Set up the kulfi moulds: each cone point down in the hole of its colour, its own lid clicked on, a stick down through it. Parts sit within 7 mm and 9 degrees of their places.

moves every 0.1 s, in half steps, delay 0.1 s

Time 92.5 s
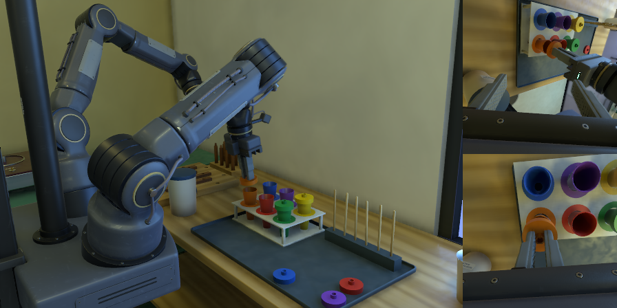C515 R510605569513599509558500419012e514518492 L486576599538576448545435438091e410495584

R498518496
R501510499
R507504501500500503500
R509502502499500504500
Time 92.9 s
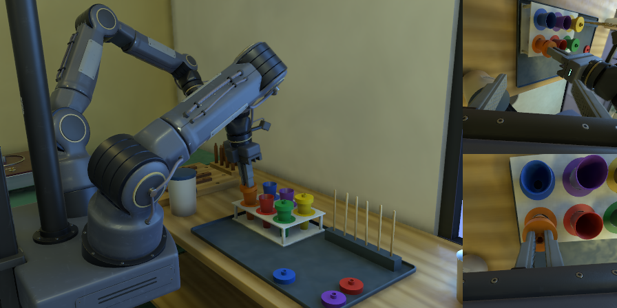C515 R510610569513599509558500419012e514520493 L486576599538576448545435438091e410495584

R504504501495500509500
R500506500491500513500
R499510499489500515500
R500510497491500513500
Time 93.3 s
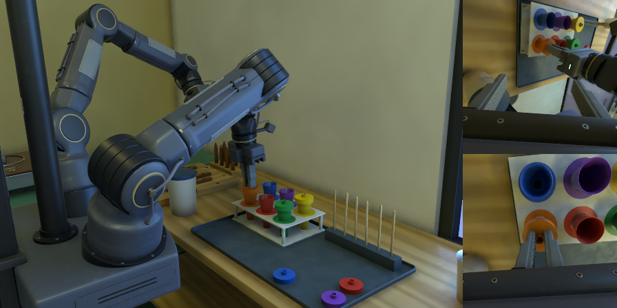C515 R511611570507600505558500419012e516524494 L486576599538576448545435438091e410495584

R500506497495500509500
R500502497497500503500
hold
hold
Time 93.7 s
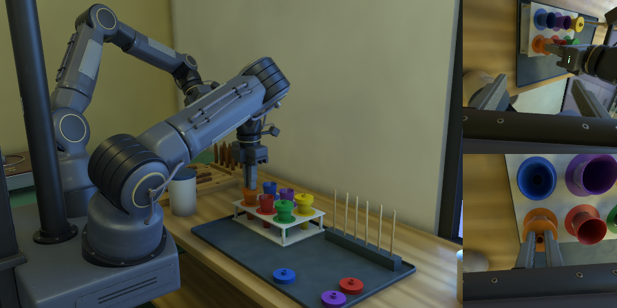C515 R511612570500600500558500419012e516527496 L486576599538576448545435438091e410495584

R500510497
R498520496
R498528496
R500536494
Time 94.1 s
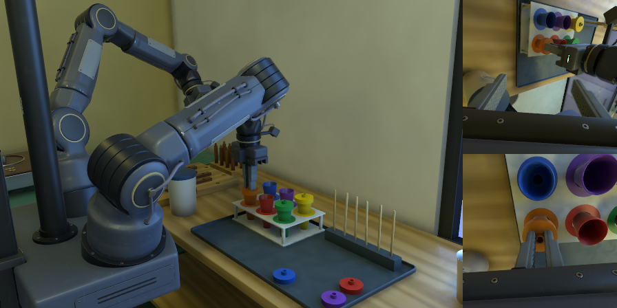C515 R511613570500600500558500419012e516528496 L486575599538576448544435438091e410495584

R498536496
hold
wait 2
R498522496
R498508496
